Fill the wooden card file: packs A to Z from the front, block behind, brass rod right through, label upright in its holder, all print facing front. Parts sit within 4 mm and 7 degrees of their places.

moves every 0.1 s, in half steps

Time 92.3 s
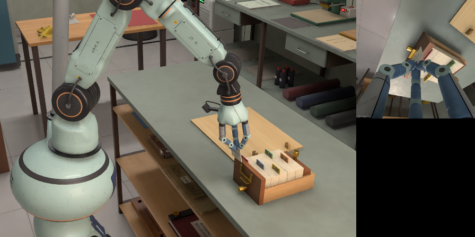C528 R542686554515599498590487541000t500491646i506504646m494504646e466572572

R527506459
R513504480
hold
hold
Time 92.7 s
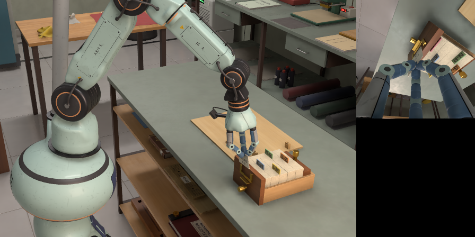C528 R546687549515599498590487541000t500491646i506504646m494504646e469574570

hold
R502502501499500502500
R505504504
R507508505497500503500
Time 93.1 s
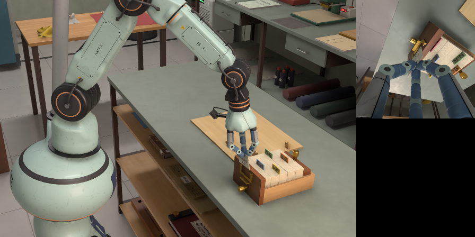C528 R546688549514599497590488541000t500491646i506504646m494504646e470575570

R508508506
R509508504498500504500
R507508503
R507508503499500502500
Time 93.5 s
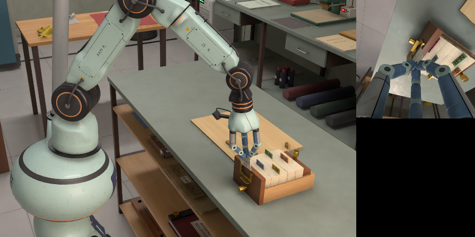C528 R548689550512599496591491541000t500491646i506504646m494504646e473576570

R508506506
R508504506
R507504503
R504506502
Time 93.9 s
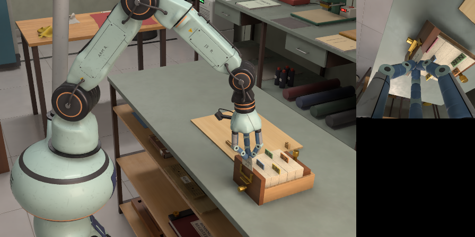C528 R550690551512599495591491541000t500491646i506504646m494504646e474578570

R499508502
R498508504
R498506504499502502500
R501508503498502504500
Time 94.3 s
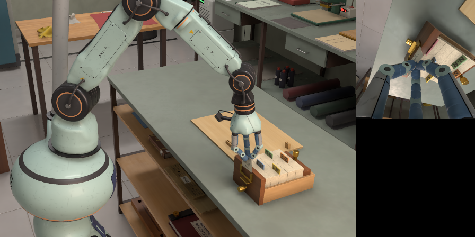C528 R550692551511599495591492541000t500491646i506504646m494504646e475578570

R502510501500500504500
R503510499504500506500
R502510494506500507500
R502510494508500508500
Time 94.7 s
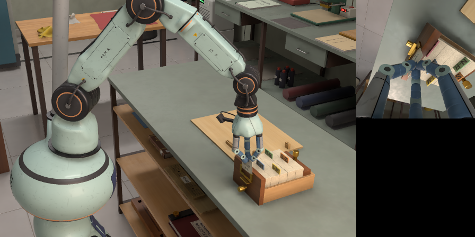C528 R550694551507600497591495540000t500491646i506504646m494504646e478580569

R502510494506500507500
R502512496504500506500
R503510499
R502510501501500503500
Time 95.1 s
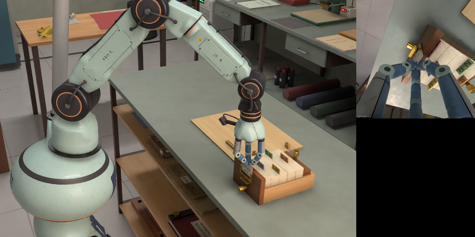C528 R550696550502600500591498540000t500491646i506504646m494504646e481583568

R500508500
R500504500499500502500
hold
hold
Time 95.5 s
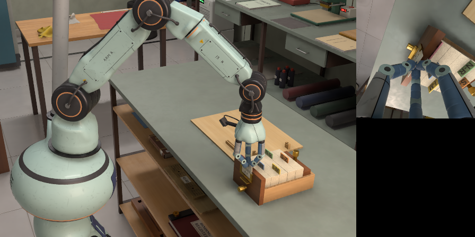C528 R550697550501600500592499540000t500491646i506504646m494504646e482584568

Rm511493493
Rt500505498i494496497m506496497
Rt500499500i501500500m499500500
Rt500498500i502501500m498501500
Rt500496500i504502500m496502500
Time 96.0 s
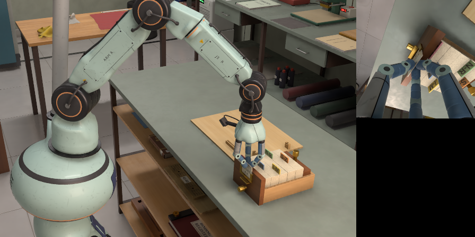C528 R550697550501600500591499540003t500489647i507505646m493505646e482584568

Rt500494499i505503500m495503500
Ri505503500m495503500
Rt500497500
Ri503501500m497501500
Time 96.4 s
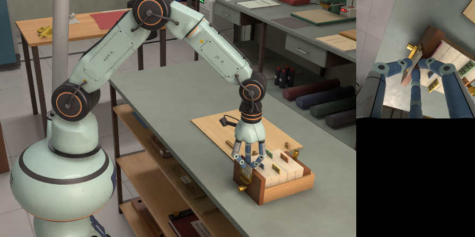C528 R550697550501600500591499540014t500484646i512508646m488508646e482584568

Rm498500501
Ri501500501
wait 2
R500498500
R500480500
R500460496t500495500i505503500m495503500
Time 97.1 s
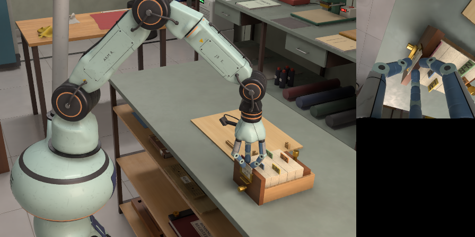C528 R550696550501600500591499540016t500484647i514508647m486508647e481583568

R501446477t500483500i515509500m485509500
R504440456t500474500i523513500m477513500
R505444433m481511500
R506454417
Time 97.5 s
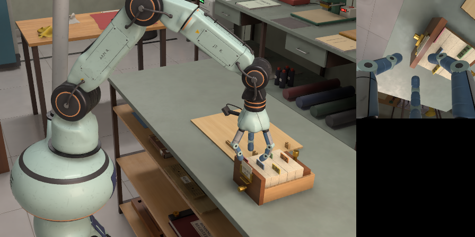C528 R551683541501600500591499540061t500460647i533519647m467519647e478581565

R506460411
R506460411
R505460417
R506464426
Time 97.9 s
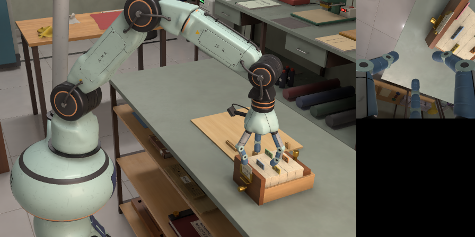C528 R552674523501600501591499540070t500457647i537521647m463521647e478583557

R505474443
R502482460
R502492481
R501496494
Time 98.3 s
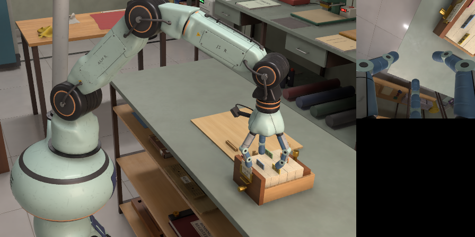C528 R553670513501600501591499540070t500457647i537521647m463521647e479585553

hold
hold
hold
hold
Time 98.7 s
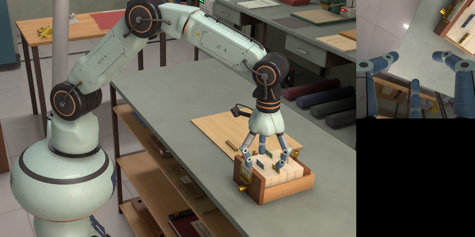C528 R553670513501600500591499540070t500457647i537521647m463521647e479585553

hold
hold
hold
hold
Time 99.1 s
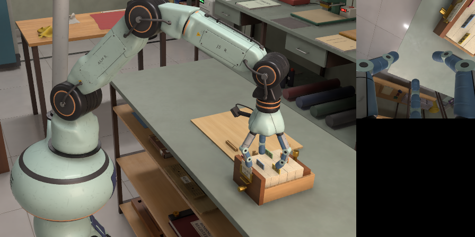C528 R553670513501600500591499540070t500457647i537521647m463521647e479585553

done
